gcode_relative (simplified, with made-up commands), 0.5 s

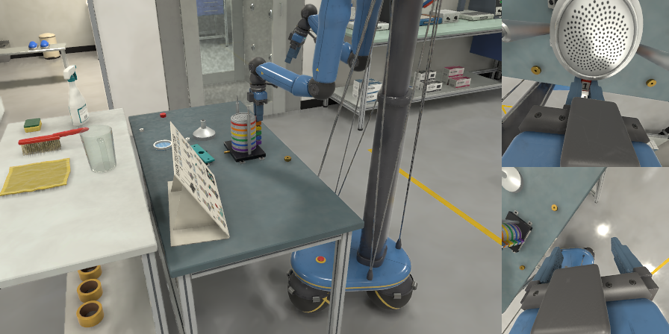R 427 -250 324, 35 5 -94, 13 -99 -1, 93. L 417 122 152, 0 1 -100, 74 -67 -1, 17. Base. Camera -358 1603 822, 42 -77 -48, -88 -47 -2

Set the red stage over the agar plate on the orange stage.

T2 G91 G1 X0.3 Y0.0 Z-1.1 A-0.2 B0.1 C0.0 S36.0
